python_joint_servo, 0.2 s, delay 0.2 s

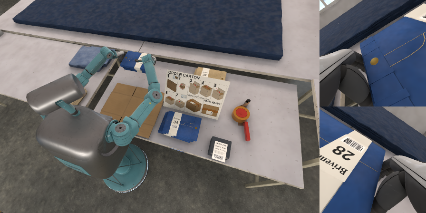R joints 85 14 -53 56 43 -69 40, 740 -127 900, 1 20 -98, 100 -8 -1, 64, tips 15 7 124, 22 86 126, 4 87 125. L joints 82 10 -45 55 35 -72 39, 740 109 900, 1 -20 -98, -100 -9 1, 65, tips 15 -7 124, 23 -86 126, 4 -86 126. Torso joints 209. Base. Camera -71 -587 1850, 43 25 -87, 32 -94 -11
right.servo_j([1.481, 0.253, -0.927, 0.975, 0.757, -1.204, 0.703])
right.gripper.move(0.064)
right.move_thumb(0.015, 0.007, 0.124)
right.move_index(0.022, 0.086, 0.126)
right.move_middle(0.004, 0.087, 0.125)
left.servo_j([1.438, 0.167, -0.790, 0.953, 0.613, -1.258, 0.686])
left.gripper.move(0.065)
left.move_thumb(0.015, -0.007, 0.124)
left.move_index(0.023, -0.086, 0.126)
left.move_middle(0.004, -0.086, 0.126)
torso.move(0.209)
base.move(0.000, 0.000, 0.000)

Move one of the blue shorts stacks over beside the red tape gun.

right.servo_j([1.727, 0.177, -0.866, 0.870, 0.818, -1.395, 0.648])
right.move_thumb(0.025, 0.007, 0.125)
right.move_index(0.024, 0.087, 0.126)
left.servo_j([1.691, 0.097, -0.731, 0.853, 0.668, -1.441, 0.636])
left.move_thumb(0.027, -0.006, 0.125)
left.move_index(0.025, -0.085, 0.126)
